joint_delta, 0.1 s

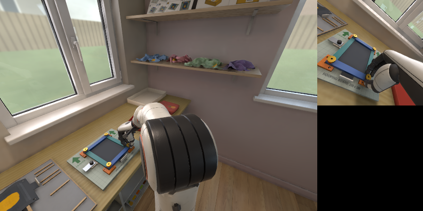R joints 28 -1 122 30 41 -79, 545 -140 864, 0 0 -100, 98 20 0, 19, tips 21 45 177, 34 85 178, 9 85 178, -14 57 94, -30 55 84. Torso joints 359. Base. Camera 8 94 1452, 64 -59 -49, -68 -73 0

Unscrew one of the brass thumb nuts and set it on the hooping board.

R500500501501500500482t503526491i499489496m500490495r500500496l500501496 B500500500
